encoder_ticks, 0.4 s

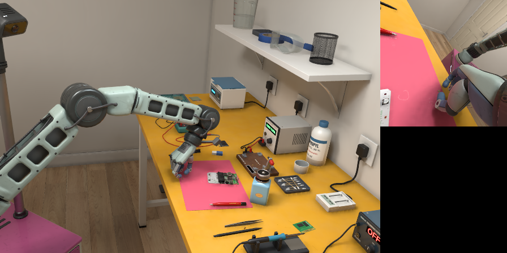R joints -67 45 -11 65 -3 106 163, 616 494 12, 0 1 -100, -28 -96 -1, 7, tips 14 26 90, 15 53 92, 5 37 62, -8 34 56, -18 33 50. Camera 1145 -480 702, -42 81 -41, 87 49 6
1291,2564,1925,2782,2016,3249,3898,7,14,26,90,15,53,92,5,37,62,-8,34,56,-18,33,50

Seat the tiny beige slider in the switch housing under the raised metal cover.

1295,2568,1923,2788,2017,3240,3898,6,14,25,90,14,53,91,5,37,62,-8,34,56,-17,33,50
